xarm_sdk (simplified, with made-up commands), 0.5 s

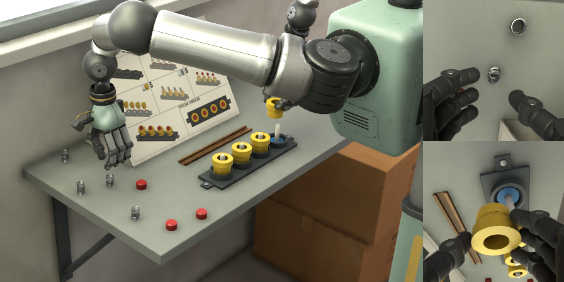R 442 -133 120, -1 34 -94, -100 8 4, 46, tips 0 -30 144, 23 25 146, 0 34 147, -23 25 146. L 581 329 79, -6 0 -100, 100 1 -6, 31, tips 0 25 145, 23 -23 146, 0 -23 147, -23 -23 147. Base. Camera -557 1239 942, 58 -65 -49, -73 -68 3
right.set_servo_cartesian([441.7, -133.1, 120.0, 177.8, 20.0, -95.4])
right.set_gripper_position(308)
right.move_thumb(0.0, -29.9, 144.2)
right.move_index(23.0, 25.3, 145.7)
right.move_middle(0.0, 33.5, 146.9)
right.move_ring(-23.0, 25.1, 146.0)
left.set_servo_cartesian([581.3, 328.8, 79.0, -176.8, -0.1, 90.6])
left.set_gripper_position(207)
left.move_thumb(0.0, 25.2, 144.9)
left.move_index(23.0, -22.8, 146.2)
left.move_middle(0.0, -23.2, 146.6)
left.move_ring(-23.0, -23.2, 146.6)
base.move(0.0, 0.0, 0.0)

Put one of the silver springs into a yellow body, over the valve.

right.set_servo_cartesian([416.6, -115.9, 121.4, 177.5, 20.4, -89.7])
right.set_gripper_position(211)
right.move_thumb(0.0, -21.3, 142.3)
right.move_index(23.0, 24.2, 145.2)
right.move_middle(0.0, 21.7, 144.8)
right.move_ring(-23.0, 23.8, 145.5)
left.set_servo_cartesian([581.2, 328.9, 79.4, -176.8, 0.0, 90.6])
left.set_gripper_position(205)
left.move_thumb(0.0, 24.8, 145.0)
left.move_index(23.0, -22.7, 146.3)
left.move_middle(0.0, -23.1, 146.6)
left.move_ring(-23.0, -23.1, 146.6)
base.move(0.0, 0.1, 0.0)
